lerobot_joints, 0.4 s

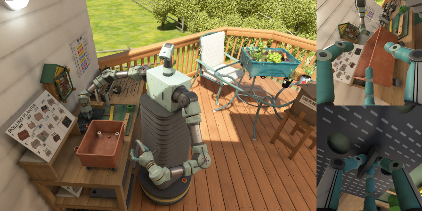R joints 62 61 -94 56 -105 70 17, 458 -580 842, 0 -1 -100, -75 67 0, 4, tips 0 -14 146, 5 6 144, -6 6 143. L joints 17 44 -20 97 -72 92 130, 390 154 1076, -11 -99 0, -86 10 -50, 67, tips 0 42 146, 36 -21 147, -36 -21 146. Torso joints 490. Base. Camera 779 832 1999, -50 -61 -61, -78 62 1
{"right_j1.pos": 62.4, "right_j2.pos": 61.4, "right_j3.pos": -93.6, "right_j4.pos": 56.4, "right_j5.pos": -104.8, "right_j6.pos": 69.6, "right_j7.pos": 16.9, "right_grip.pos": 3, "right_thumb_x.pos": 0.0, "right_thumb_y.pos": -13.9, "right_thumb_z.pos": 145.8, "right_index_x.pos": 5.1, "right_index_y.pos": 5.8, "right_index_z.pos": 144.3, "right_middle_x.pos": -5.9, "right_middle_y.pos": 6.0, "right_middle_z.pos": 143.4, "left_j1.pos": 16.6, "left_j2.pos": 44.0, "left_j3.pos": -20.3, "left_j4.pos": 97.3, "left_j5.pos": -72.2, "left_j6.pos": 91.9, "left_j7.pos": 129.6, "left_grip.pos": 47, "left_thumb_x.pos": 0.0, "left_thumb_y.pos": 41.7, "left_thumb_z.pos": 146.3, "left_index_x.pos": 36.4, "left_index_y.pos": -21.1, "left_index_z.pos": 146.9, "left_middle_x.pos": -35.8, "left_middle_y.pos": -20.6, "left_middle_z.pos": 146.0, "t1.pos": 489.8, "forward.pos": 0.0, "left.pos": 0.0, "turn_left.pos": 0.0}

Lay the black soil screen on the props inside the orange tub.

{"right_j1.pos": 63.2, "right_j2.pos": 62.1, "right_j3.pos": -93.8, "right_j4.pos": 57.5, "right_j5.pos": -105.3, "right_j6.pos": 70.3, "right_j7.pos": 17.1, "right_grip.pos": 12, "right_thumb_x.pos": 0.0, "right_thumb_y.pos": 11.9, "right_thumb_z.pos": 128.9, "right_index_x.pos": -14.8, "right_index_y.pos": -15.3, "right_index_z.pos": 124.3, "right_middle_x.pos": 12.3, "right_middle_y.pos": -13.2, "right_middle_z.pos": 126.4, "left_j1.pos": 16.6, "left_j2.pos": 44.0, "left_j3.pos": -20.3, "left_j4.pos": 97.3, "left_j5.pos": -72.2, "left_j6.pos": 91.9, "left_j7.pos": 129.6, "left_grip.pos": 47, "left_thumb_x.pos": 0.0, "left_thumb_y.pos": 41.7, "left_thumb_z.pos": 146.3, "left_index_x.pos": 36.3, "left_index_y.pos": -21.0, "left_index_z.pos": 147.0, "left_middle_x.pos": -36.2, "left_middle_y.pos": -20.7, "left_middle_z.pos": 146.1, "t1.pos": 489.9, "forward.pos": 0.1, "left.pos": 0.1, "turn_left.pos": 0.0}
